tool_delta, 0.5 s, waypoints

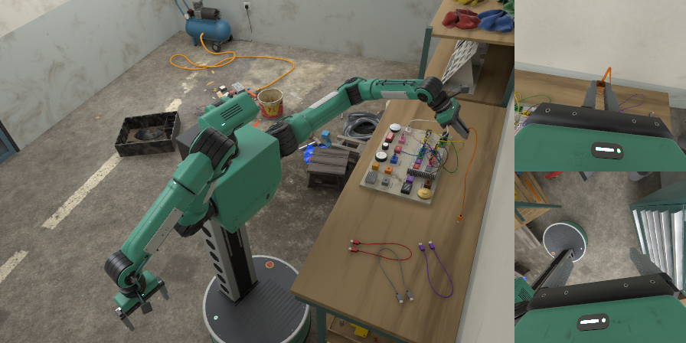R -436 1051 590, 0 100 0, -69 0 -72, 110. L 626 1015 1189, 61 72 -34, -49 -1 -87, 15. Base. Camera 1471, -8 68 73, 99 12 0

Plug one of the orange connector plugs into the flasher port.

R500500500500500500500 L379605404501501500485 B500500500
